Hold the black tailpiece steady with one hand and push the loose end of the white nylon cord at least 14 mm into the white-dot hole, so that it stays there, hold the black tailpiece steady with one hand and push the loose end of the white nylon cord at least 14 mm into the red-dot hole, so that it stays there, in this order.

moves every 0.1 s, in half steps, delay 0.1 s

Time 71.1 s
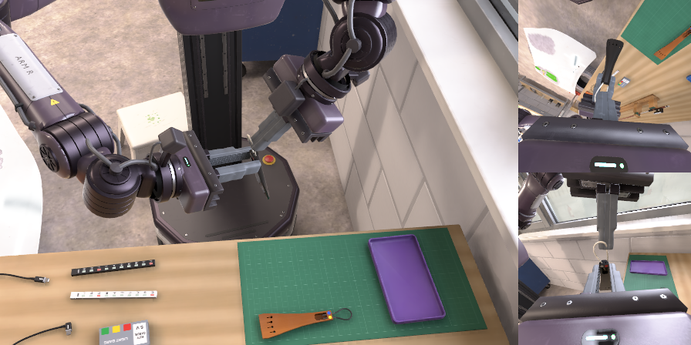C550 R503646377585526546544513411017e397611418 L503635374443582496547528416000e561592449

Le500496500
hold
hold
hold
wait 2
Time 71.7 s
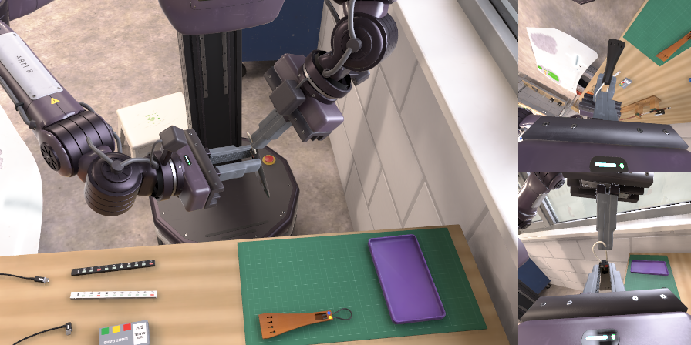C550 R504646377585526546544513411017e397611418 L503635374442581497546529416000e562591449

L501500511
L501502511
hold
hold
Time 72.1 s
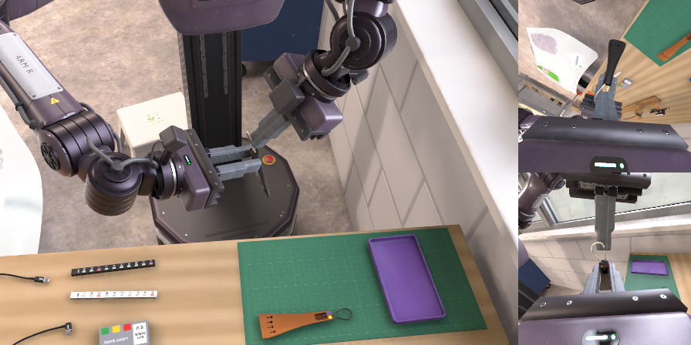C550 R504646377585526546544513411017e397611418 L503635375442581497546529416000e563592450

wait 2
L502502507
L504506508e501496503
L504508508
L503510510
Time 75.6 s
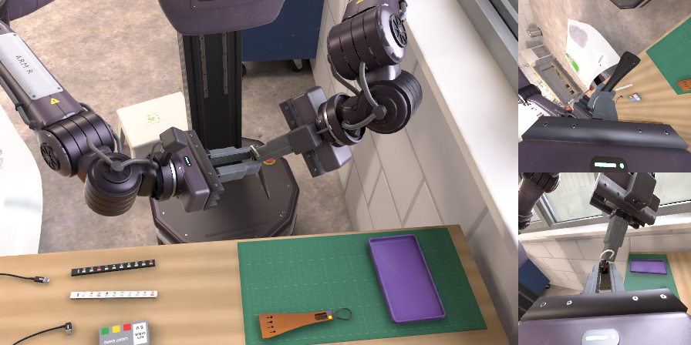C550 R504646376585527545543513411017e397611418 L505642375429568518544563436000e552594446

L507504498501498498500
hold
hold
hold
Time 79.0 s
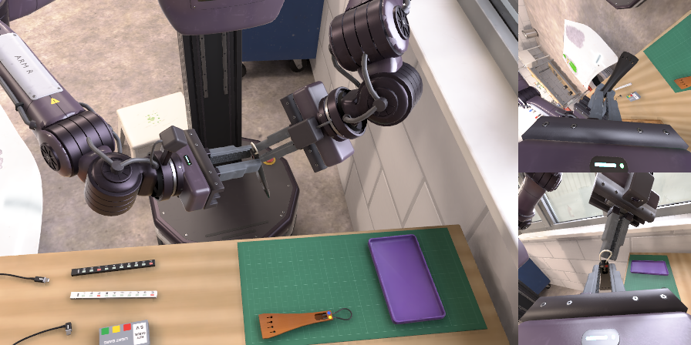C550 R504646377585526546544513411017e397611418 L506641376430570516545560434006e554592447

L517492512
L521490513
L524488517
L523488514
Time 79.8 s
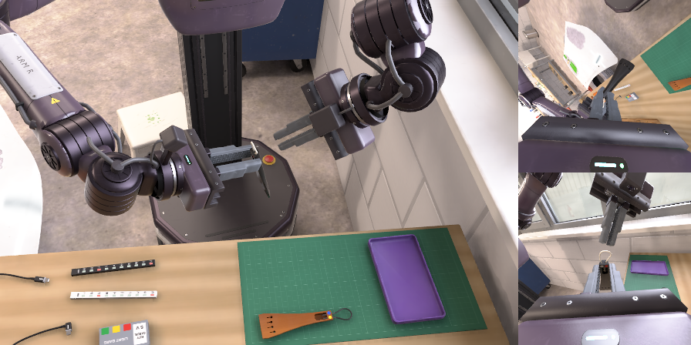C550 R504646377585526546544513411017e397611418 L513638378430570516545560434006e559589450

hold
hold
R499502502504502506500 L506498508500500500534
R498508499511506512500 L513496513
R497514497521510520500 L523490519e524492510
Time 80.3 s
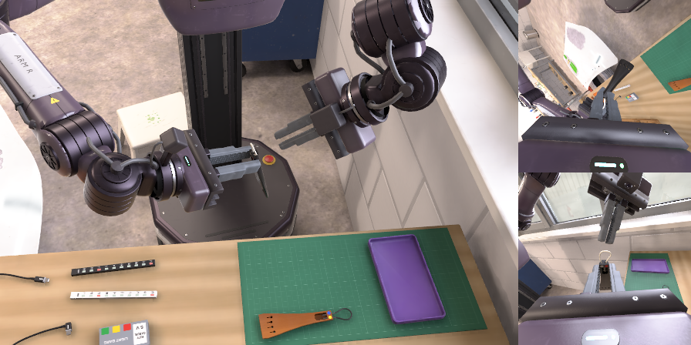C550 R503647377585527545542516411017e397610418 L513638379430570516545560434006e559589450

R496520494529512527500 L531486526e536486519
R493526489535516533500 L540482531
R491528489538520538500 L541482533
R489530488538522538500 L538482530
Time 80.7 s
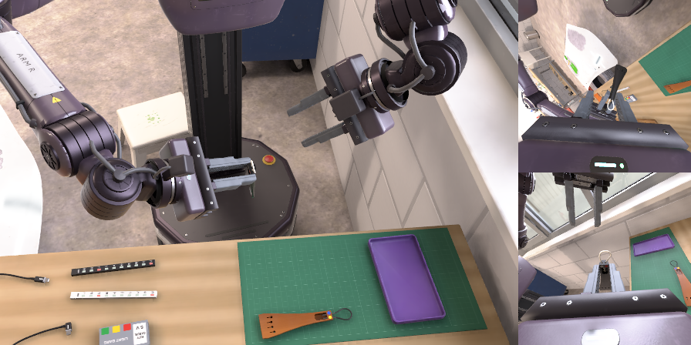C550 R501653374582537543523549416017e400608417 L522634384430570516545560434040e569585456

R489530488536522538500 L533484526
R489530488538524538500 L525490519
R489528488536526536500 L514494513
R491530490536526536500 L505496510
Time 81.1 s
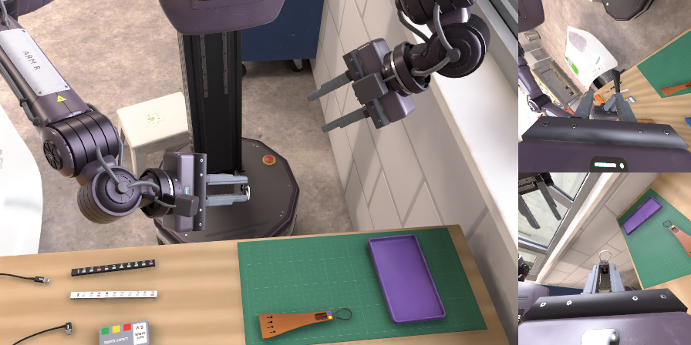C550 R499659371579546541495571430017e402607416 L527632388430570516545560434040e572582459

R489530488536528538500
R489528488534530537500
R489528488533532534500
R489530490533532534500
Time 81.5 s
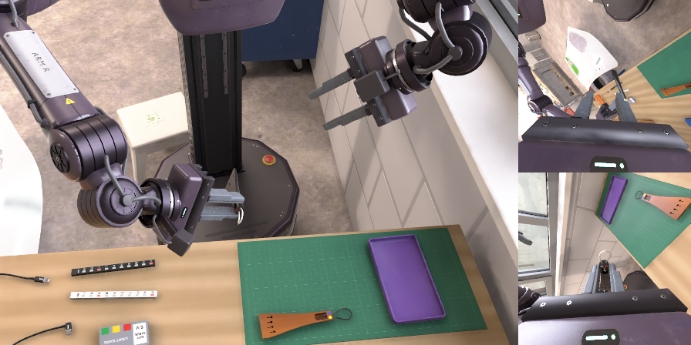C550 R497666368573556538461581456017e407606415 L528632388430570516545560434040e573582460

R489530488531534534500
R489528488531534534500
R489528490529534531500
R491528490528536531500
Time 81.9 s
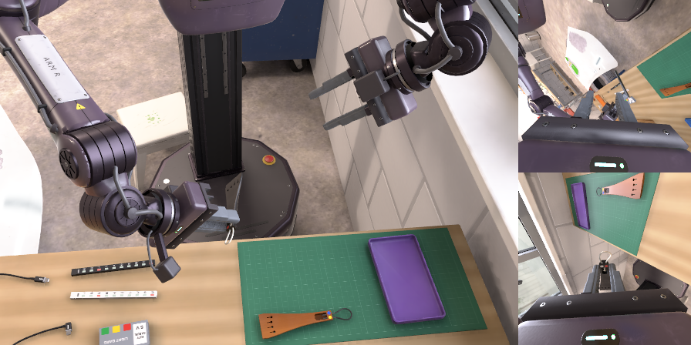C550 R494672364567565535433574490017e411607413 L528632388430570516545560434040e573582460

R489528488527538532500
R489528488527540532500
R489528490528542531500
R489528490526542530500
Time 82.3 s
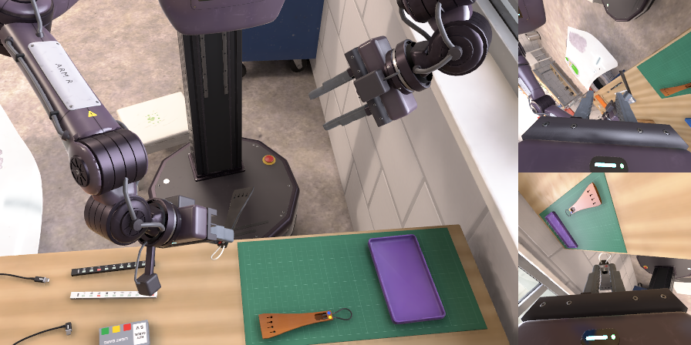C550 R492679361560574531420554526017e416608412 L528632388430570516545560434040e573582460

R487530489524542529500
R489530488524544529500
R489530488522546529500
R489536490520546528500
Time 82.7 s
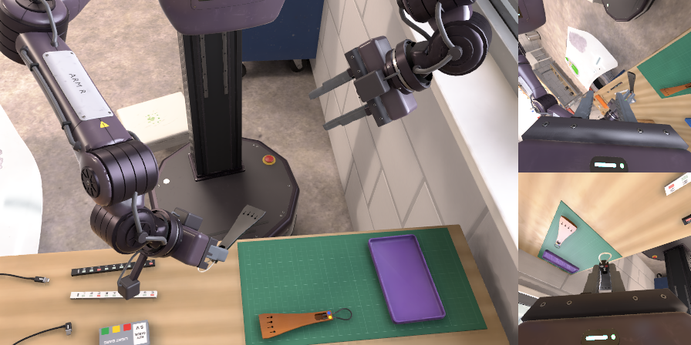C550 R489686358552581526426528561017e421611410 L528632388430570516545560434040e573582460

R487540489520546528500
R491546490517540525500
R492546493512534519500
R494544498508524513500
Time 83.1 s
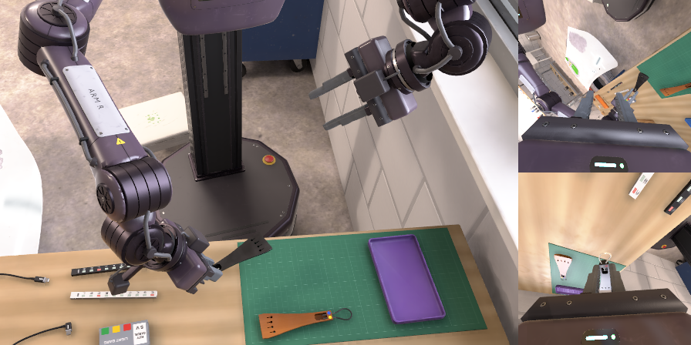C550 R487696354544587523446505584017e428615409 L528632388430570516545560434040e573582460

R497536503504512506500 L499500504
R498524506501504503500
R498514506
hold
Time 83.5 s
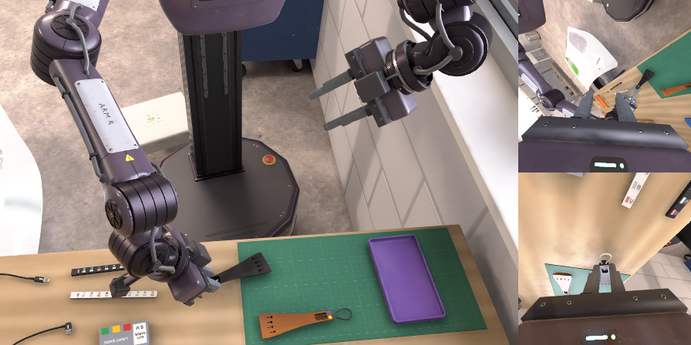C550 R486703354541588522454500589017e431620409 L528632388430570516545560434040e573582459

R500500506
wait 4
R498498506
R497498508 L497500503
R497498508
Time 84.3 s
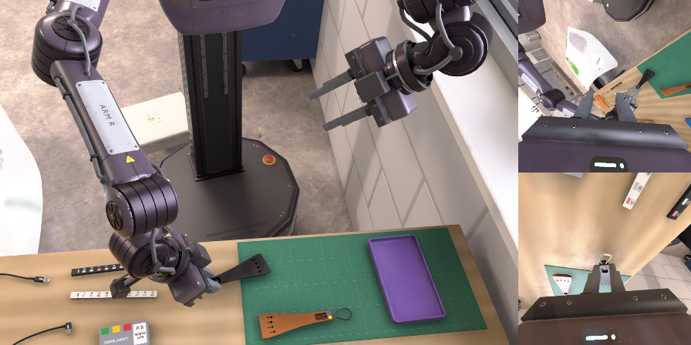C550 R486704354541588522454500589017e431620409 L528632388430570516545560434040e573582459

hold
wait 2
R500500506
R500504506
R498506506
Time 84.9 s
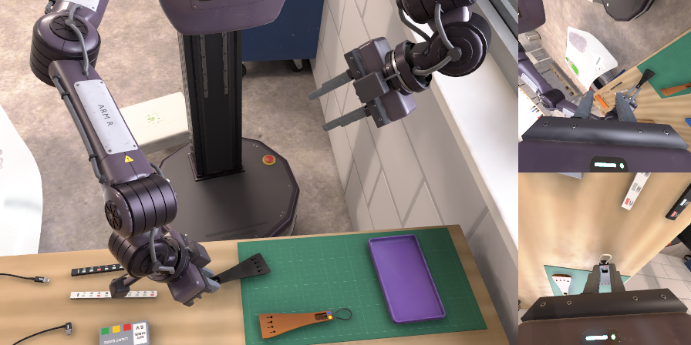C550 R486704354541588522454500589017e431620409 L527632388430570516545560434040e573582459

R498510506
R500512506
R500510506
R501506504
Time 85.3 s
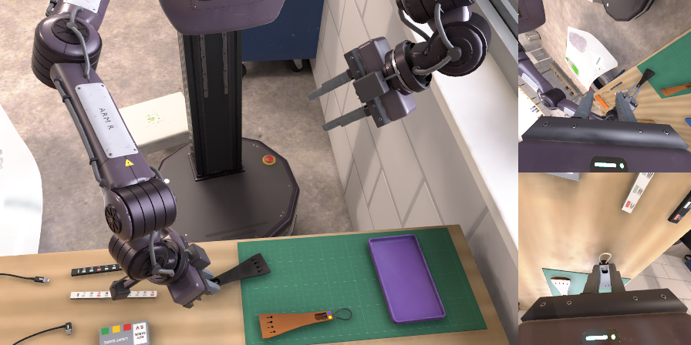C550 R486706354542588522454500589017e431622409 L527632388430570516545560434040e573582459

R499504504
hold
R500500506
hold
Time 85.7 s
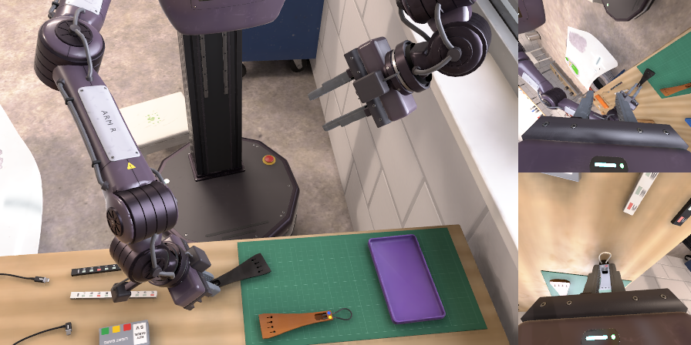C550 R486707354542588522454500589017e432622409 L527632388430570516545560434040e573582459

hold
R498500506500500500519
hold
hold
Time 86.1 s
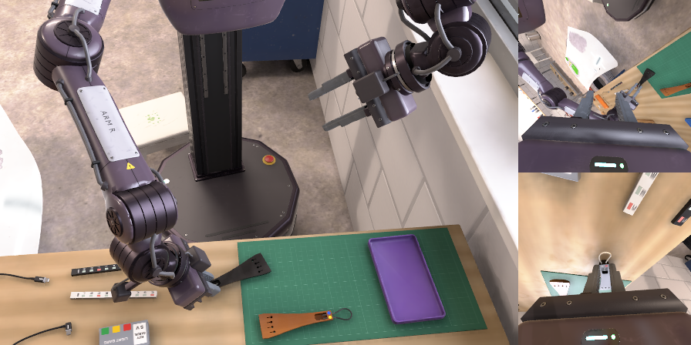C550 R486707354542588522454500589017e431622409 L527632388430570516545560434040e573582459

hold
hold
hold
hold
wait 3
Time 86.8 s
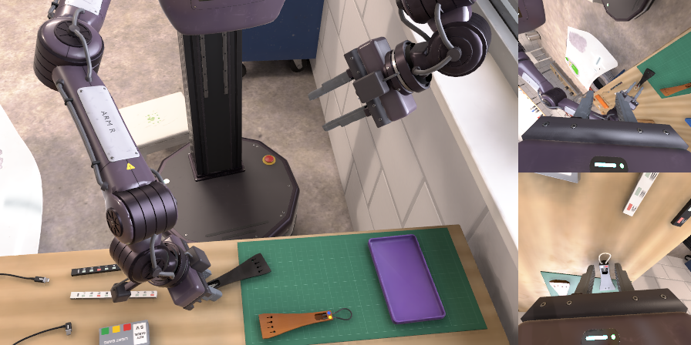C550 R486707354542588522454500589036e431622409 L527632388430570516545560434040e573582459

R501496504
R499492504
R493482502
R487470500
R485454499
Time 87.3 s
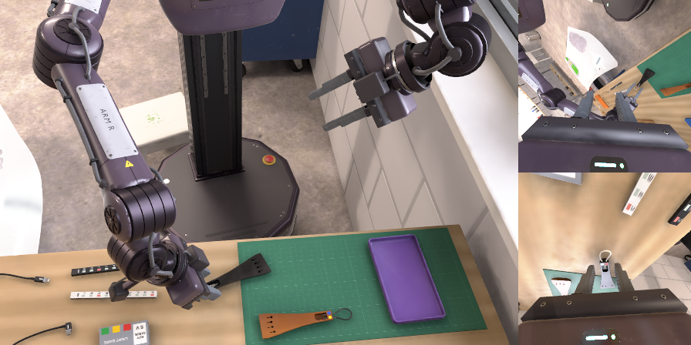C550 R485704353542588522454500589036e431620409 L527632388430570516545560434040e573582459

R485440501
R487432500
R487432500e506460502
R489440501e504460501
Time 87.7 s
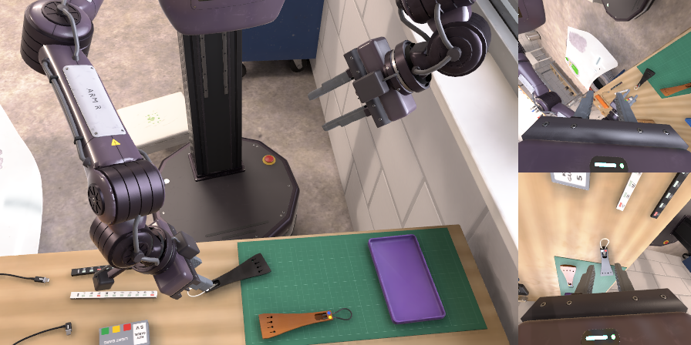C550 R482692352542588522454500589036e429615409 L527632388430570516545560434040e573582459

R492456504e508472503
R496474505
hold
hold
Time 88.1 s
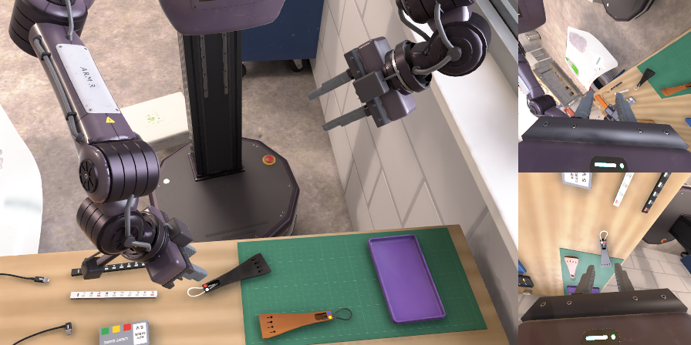C550 R481684352542588522454500589036e428608410 L527632388430570516545560434040e573582459

hold
hold
hold
hold
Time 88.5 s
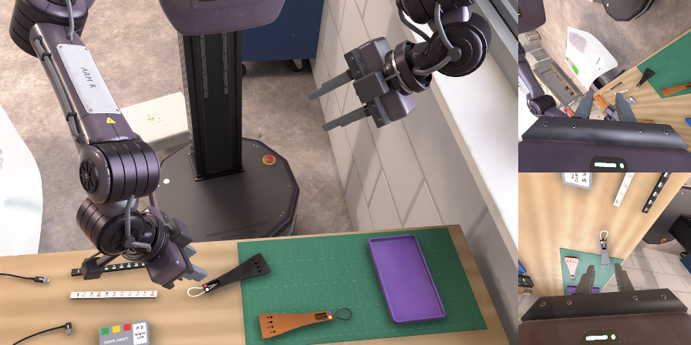C550 R481684352542588522454500589036e428608410 L527632388430570516545560434040e573582459

hold
hold
hold
hold
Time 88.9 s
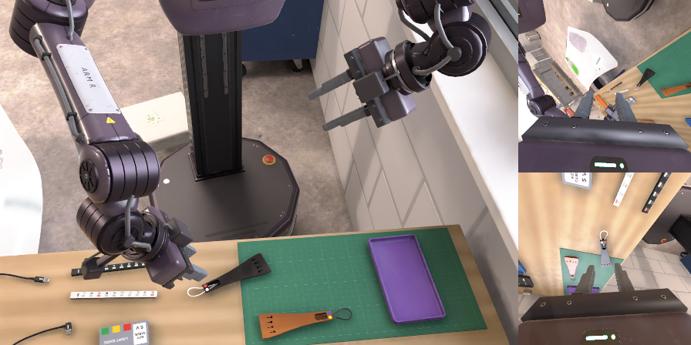C550 R481684352542588522454500589036e428608410 L527632388430570516545560434040e573582459

done
